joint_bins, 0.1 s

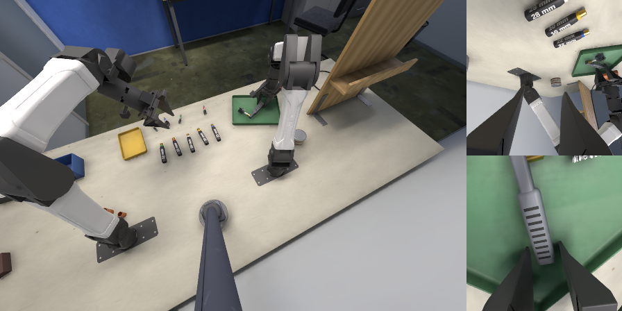R joints -26 28 94 57 86 37, 395 -423 19, 6 5 -100, 89 45 8, 37. L joints 34 16 76 79 47 -96, 328 18 189, -28 -63 -72, 76 -61 24, 48. Camera -102 -28 626, 42 -20 -88, -43 -90 0

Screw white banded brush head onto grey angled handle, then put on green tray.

128 128 128 127 128 128 126 128 128 128 128 128 128 163
